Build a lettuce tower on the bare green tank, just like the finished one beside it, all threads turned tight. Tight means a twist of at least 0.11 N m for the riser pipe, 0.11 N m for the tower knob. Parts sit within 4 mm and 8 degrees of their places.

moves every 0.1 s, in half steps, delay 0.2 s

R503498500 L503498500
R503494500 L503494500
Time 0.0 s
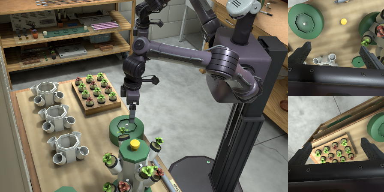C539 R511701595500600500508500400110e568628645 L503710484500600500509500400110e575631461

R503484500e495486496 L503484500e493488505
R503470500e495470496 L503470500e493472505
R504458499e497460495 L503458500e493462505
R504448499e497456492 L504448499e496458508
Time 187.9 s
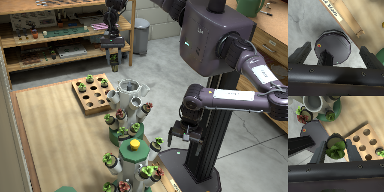C539 R482703562514592464401516503043e499637657 L560742466500600500406500534110e624650438

R530486435485488496500
R521518453490494497500
R511520478
R505506497
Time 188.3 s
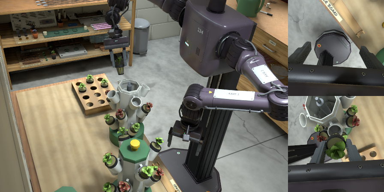C539 R489700547521587455402519491043e495637651 L560742466500600500406500534110e624650438

hold
hold
hold
hold
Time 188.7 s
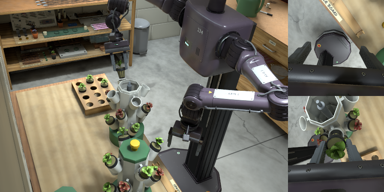C539 R489700546521587454402519491043e494638651 L560742466500600500406500534110e624650438

R500500503
hold
R501500504
hold
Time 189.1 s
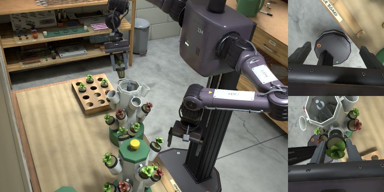C539 R489701546521587455402519491043e494638651 L560742466500600500406500534110e624650438

hold
hold
R507514493
R510528483
R512534482
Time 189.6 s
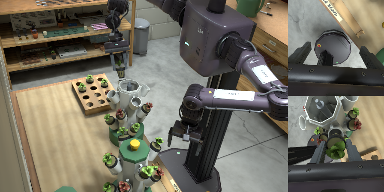C539 R489701546521587454402519491043e494638650 L560742466500600500406500534110e624650438

R508532484
R509524489
R507516493
R504508499
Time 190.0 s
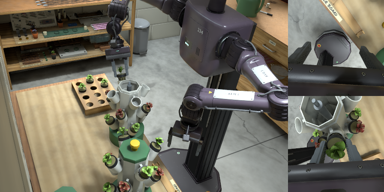C539 R491709542521587455402519491043e492641647 L560742466500600500406500534110e624650438

hold
hold
hold
R501498502500500500512
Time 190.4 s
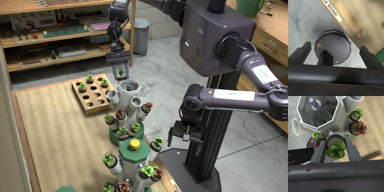C539 R491710541521587455402519491043e492641646 L560742466500600500406500534110e624650438

hold
hold
hold
hold
hold
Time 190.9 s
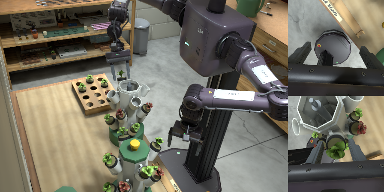C539 R491710541521587455402519491055e492641646 L560742466500600500406500534110e624650438

R496472515
R489446532
R479438547
R472444554500502503500
R473466548500506503500
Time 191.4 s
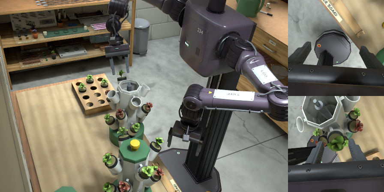C539 R488701547521587455402519491055e495639651 L560742466500600500406500534110e624650438

R476492539501506502500
R466518541502508503500
R451536549501512504500
R445552554501514504500
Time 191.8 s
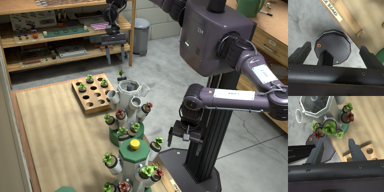C539 R481698557516587454401516496055e499640658 L560742466500600500406500534110e624650438

R443562555500514507500
R444568552500514507500
R442570550502514506500
R440568547502514506500
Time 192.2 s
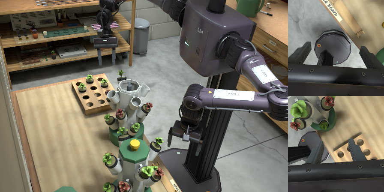C539 R468712568508588453401512506055e503645664 L560742466500600500406500534110e624650438

R442568546500514507500e505508507
R443568547500514507500
R444566549500514507500
R442568550502514506500
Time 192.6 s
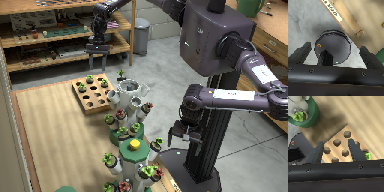C539 R455727579499588453402508517055e505648666 L560742466500600500406500534110e624649438

R441568549502514506500
R442568546501514509500
R445566546501514509500
R453556541502512506500
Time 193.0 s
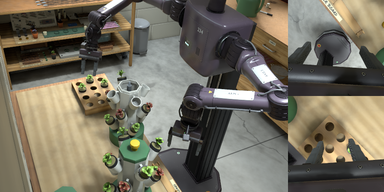C539 R441743589490588454404503527055e503651664 L560742466500600500406500534110e624650438

R465542530501510504500
R483522517
R497506507
hold
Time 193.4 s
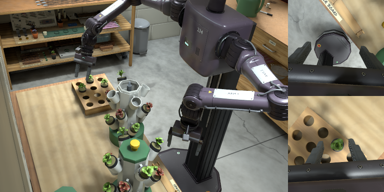C539 R433753596484588456406500534055e501654662 L559742466500600500406500534110e624650438

hold
hold
hold
R503496498
hold
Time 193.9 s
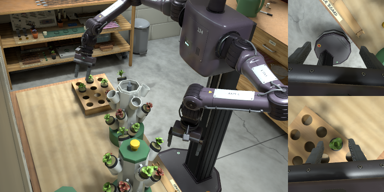C539 R433753596484588456406500534055e501654662 L560742466500600500406500534110e624650438

hold
hold
R502520499
R502544499
R504556499
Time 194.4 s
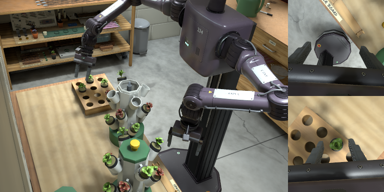C539 R433753596484588456406500534055e501655661 L560742466500600500406500534110e624649438

R504556499
R504546499
R503534500
R503526500
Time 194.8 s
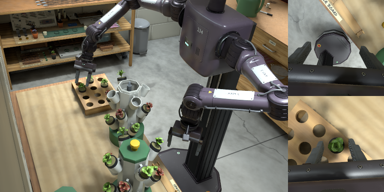C539 R434766596484588456406500534055e498659657 L559742466500600500406500534110e624650438

R503522500
R503512500
hold
hold
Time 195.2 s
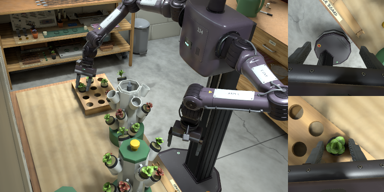C539 R434772596484588456406500534055e497662655 L560742466500600500406500534110e624650438

R503498500500500500495
hold
hold
hold
R503498500500500500495
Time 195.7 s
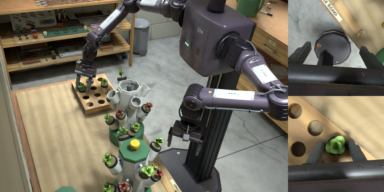C539 R434772596484588456406500534052e497662655 L560742466500600500406500534110e624650438

hold
R503498500498500501495
hold
R503498500500500500495
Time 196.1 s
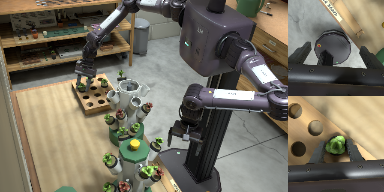C539 R434772596484588456406500534044e498662655 L560742466500600500406500534110e624650438

hold
R500498500500500500495
hold
R503498500
hold
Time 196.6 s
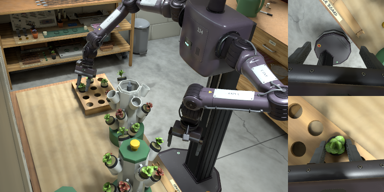C539 R434772596484588455406500534043e497662655 L560742466500600500406500534110e624650438

hold
R503494500
R503486500
R500474500
R500460500e503480508
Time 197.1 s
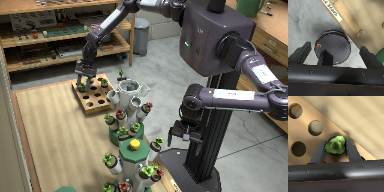C539 R434771596484588455406500534043e498661656 L560742466500600500406500534110e624650438

R503436500e506468515
R503416498
R509408489502502499500
R516406474504504495500
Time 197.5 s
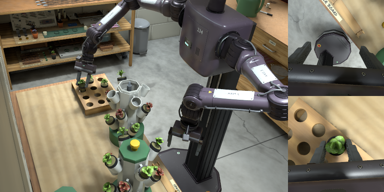C539 R434760596484588455406500534043e500655660 L560742466500600500406500534110e624650438

R525418453506506491500
R532434434508508490500
R535442421508510490500
R538444419509510489500
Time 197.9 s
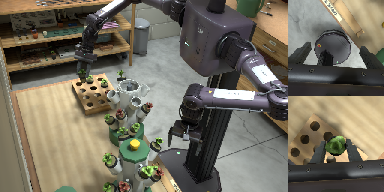C539 R438741588486590459407503538043e501650661 L560742467500600500406500534110e624650438

R540444421509510489500
R541444422509512489500e465472444
R541446422508512487500
R539444424508510487500
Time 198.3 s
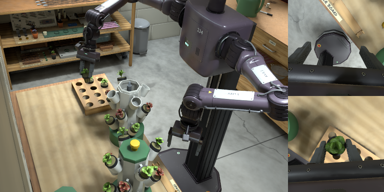C539 R445729570491594466411508546043e494645651 L560742466500600500406500534110e624650438

R538444422508510490500
R540446421508510490500
R541446422508510487500
R541444422508510487500e487448409
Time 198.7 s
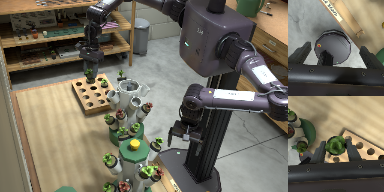C539 R454717553496596473416512553043e488640636 L560742466500600500406500534110e624650438

R541444422509510489500e499428405
R539442424508510490500e509428405
R540444425508510490500e518438404
R540444425508510490500e524448402
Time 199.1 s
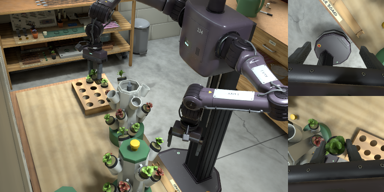C539 R462705535504598479422516561043e487626616 L560742466500600500406500534110e624649438

R540446425506512488500e532454399
R540454428506510488500e537460403
R538490454504506492500e526480436
R535524480502504496500
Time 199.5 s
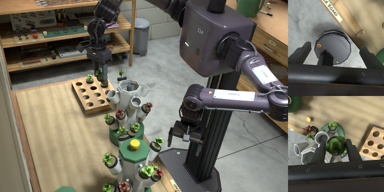C539 R471693517511598485429518568043e494615596 L560742466500600500406500534110e624649438

R520524498
R506508505
hold
hold
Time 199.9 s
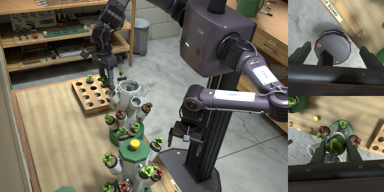C539 R477696512513598486431519570043e494616593 L560742466500600500406500534110e623650438

hold
hold
hold
R500500507
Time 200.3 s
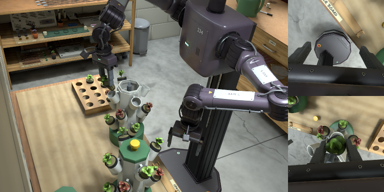C539 R477696512513598486431519570043e494616593 L560742466500600500406500534110e624650438

hold
hold
hold
hold
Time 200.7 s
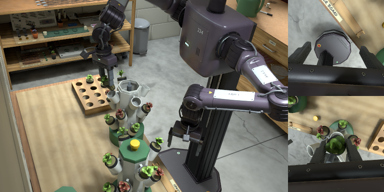C539 R476696513513598486431519570043e494616594 L560742466500600500406500534110e624650438

R494514492
R488530484
R497536492
R513534505500500500500
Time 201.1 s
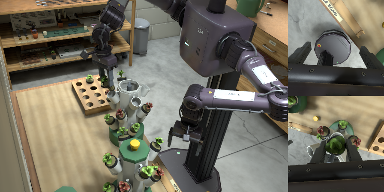C539 R476699511513598486432519570043e494618591 L560742466500600500406500534110e624650438

R521532512
R520530515
R515524511
R510516508
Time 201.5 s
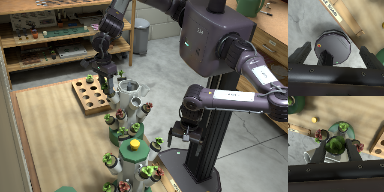C539 R478707511513598487432519570043e492622592 L560742466500600500406500534110e624650438

hold
R504502502
hold
hold
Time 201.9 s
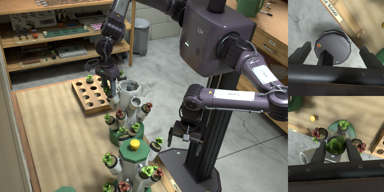C539 R479710512513598486432519570043e491623593 L560742466500600500406500534110e624650438

hold
hold
R499498506
hold
hold
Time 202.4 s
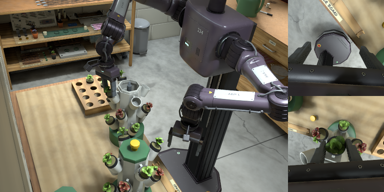C539 R480710512513598486432519570043e491623593 L560742466500600500406500534110e624650438

hold
R502498503500500500512
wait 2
R501498504
hold
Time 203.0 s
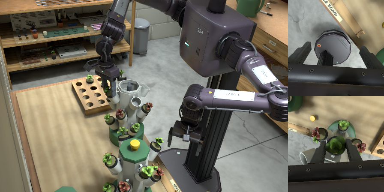C539 R479710512513598487432519570053e491623593 L560742466500600500406500534110e624650438

hold
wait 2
R494468502
R483438507500502500500
R475430527501506504500
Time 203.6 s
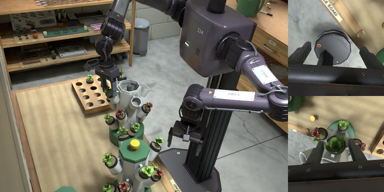C539 R479709512513598487432519570055e492622593 L560742466500600500406500534110e624650438

R468440552500514507500
R464468577501520509500
R464498594502524510500
R466520597502526513500e492502579
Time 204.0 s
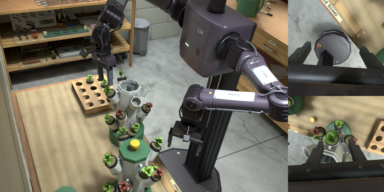C539 R473695519508599486436516576055e492615603 L560742466500600500406500534110e624650438

R468534593502528513500e494508575
R472544588502528513500
R475550586502526513500
R475552583502526513500
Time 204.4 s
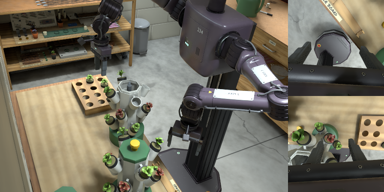C539 R465701540496599487452509587055e491618621 L560742466500600500406500534110e624649438

R474554584501526512500
R475556586502526510500
R475554586504526512500e506524547
R475554583502526513500e507534549
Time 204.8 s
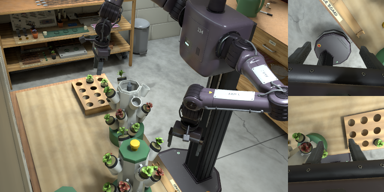C539 R459713559485598490470505595055e491624635 L560742466500600500406500534110e624649438

R475554583502526513500e507548551
R475554586502526513500e508554550
R475552586502526513500e513550550
R478554587502526513500e517544545
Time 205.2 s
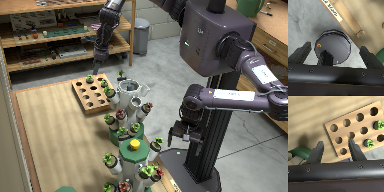C539 R453725577474596496489501599055e493634647 L560742466500600500406500534110e624650438

R477554585502526513500e518542539
R477554585502526513500e518542536
R477552585502526513500
R477552585502526513500e519536531
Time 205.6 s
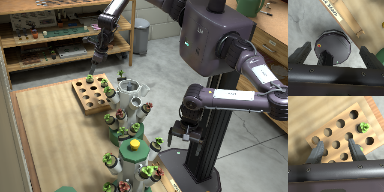C539 R448738596465593504510499600055e498643658 L560742466500600500406500534110e624649438

R477550582502524513500
R480544573502522510500
R486534556501516509500
R495518531501508504500
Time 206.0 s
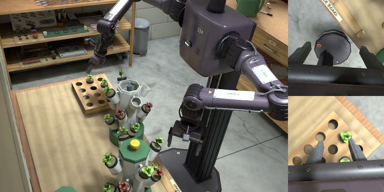C539 R442749614458590513529500596055e503650663 L560742466500600500406500534110e624650438

hold
hold
hold
hold
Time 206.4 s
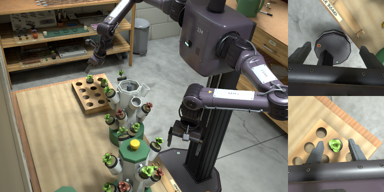C539 R441753620456588516534500594055e504651664 L560742466500600500406500534110e624650438

R502498499
R502498496
hold
R503498498
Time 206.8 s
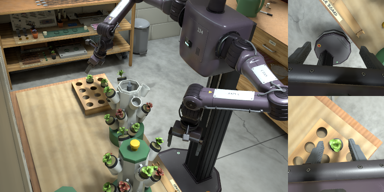C539 R441753619456588516534500594055e503650664 L560742466500600500406500534110e624650438

hold
hold
R501520502
R501544502e488520486
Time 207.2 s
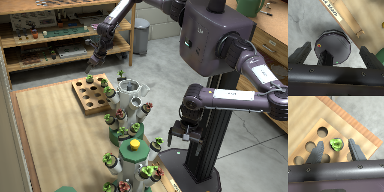C539 R441753619456588516534500594055e503650664 L560742466500600500406500534110e624650438

R501556502
R501556502
R502544499
R503534500
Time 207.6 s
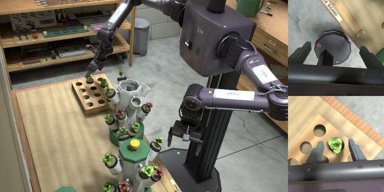C539 R440764619456588516534500594055e500655660 L560742466500600500406500534110e624650438

R503526500
R503522500
R503512500
hold
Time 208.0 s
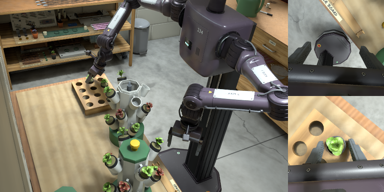C539 R441771619456588516534500594055e498657658 L560742466500600500406500534110e624650438

hold
R500498500500500503495
hold
R503498500500500500500
hold
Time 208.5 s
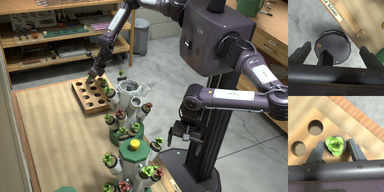C539 R441772619455588516534500594055e498658658 L560742466500600500406500534110e624650438

R501498502500500500495
hold
R503498500500502500495
hold
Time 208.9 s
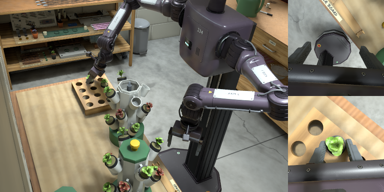C539 R441772619456588516534500594045e498658658 L560742466500600500406500534110e624650438

R502498499500500500495
hold
R501498502500500500495
hold
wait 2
